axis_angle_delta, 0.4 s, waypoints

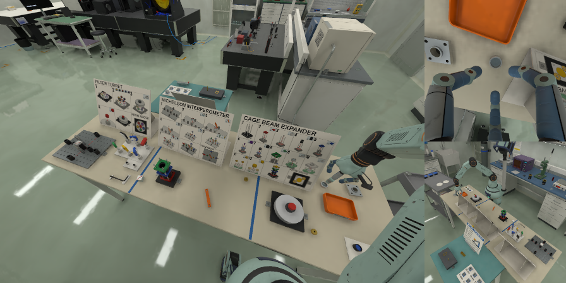R 498 -213 73, 0 -1 -100, 20 98 -1, 51, tips 0 -34 147, 29 17 147, -29 17 146. Base. Camera 41 235 699, 59 20 -78, 33 -95 0

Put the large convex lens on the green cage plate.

position: 0.1 0.1 -6.8; rotation: -0.47 -0.87 -0.12 0.4; gripper: 5.1; index: 0.0 0.1 0.0; middle: 0.0 0.0 0.0
base: 0.0 0.0 0.0
